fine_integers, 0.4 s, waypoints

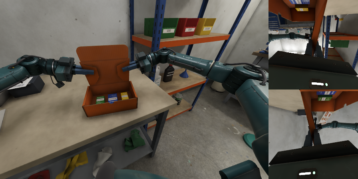R 556 -76 1018, 5 97 -24, -97 -1 -23, 7. L 555 80 1020, 5 -97 -24, 97 -1 24, 8. Base. Camera 114 -20 1213, 78 -19 -60, -24 -97 0
55552,-7607,101760,-14755,12140,8892,705,55504,7989,102031,14736,12063,-8850,838,0,0,0

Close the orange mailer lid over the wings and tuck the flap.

53488,-7560,100912,-15216,10518,7131,0,53702,7963,101190,15182,10606,-6853,0,16,-8,-2
